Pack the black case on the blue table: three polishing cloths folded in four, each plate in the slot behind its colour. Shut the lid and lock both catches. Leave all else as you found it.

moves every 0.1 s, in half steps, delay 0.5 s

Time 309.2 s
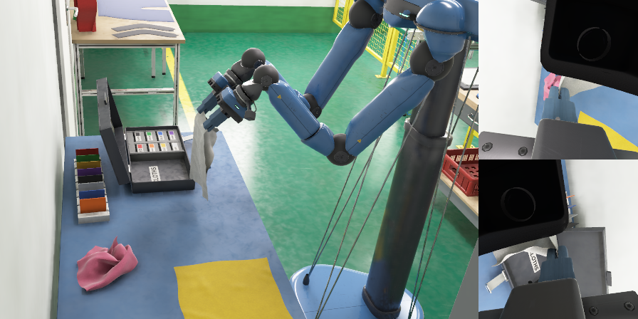C530 R482689653434571476431430484002e576697698 L488689628430571493569570515002e593696623

L492504500
hold
hold
hold
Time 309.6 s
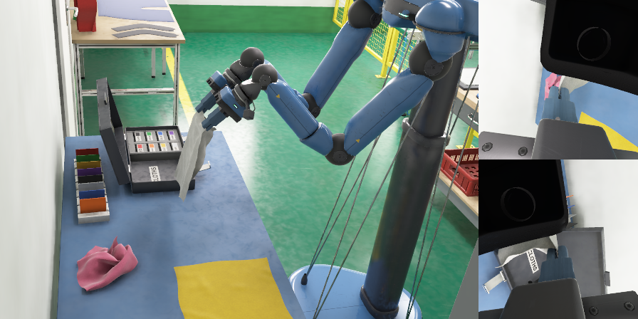C530 R484687653433570476431429484002e576697698 L490687628429570493569571516002e592696623

hold
hold
hold
hold
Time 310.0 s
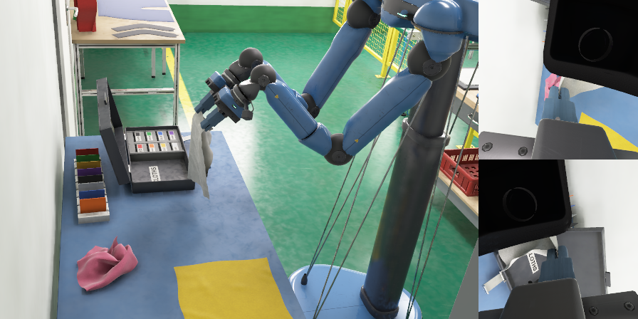C530 R483688653433571476431429484002e576697698 L488688628430571493569571516002e592696623

hold
hold
hold
hold
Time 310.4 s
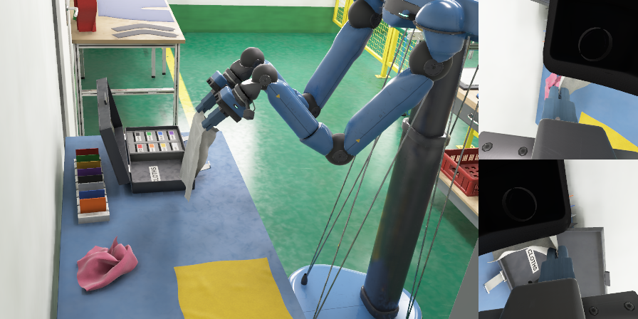C530 R484688653433570476431429484002e576697698 L489688628429570493569571516002e592696623

R504500501 L502500500
R514500503 L514500503
R530500505 L530500505
R546500506 L548500507
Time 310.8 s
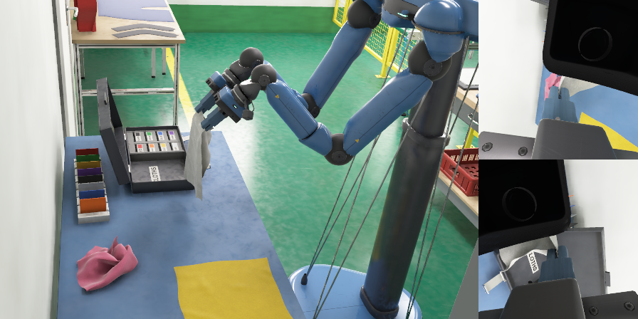C530 R483688653433570476431429484002e576697698 L489688628429571493569571516002e592696623

R557500509 L559500510
R563500511 L561500510
R561500510 L561502510
R560502508 L559504510
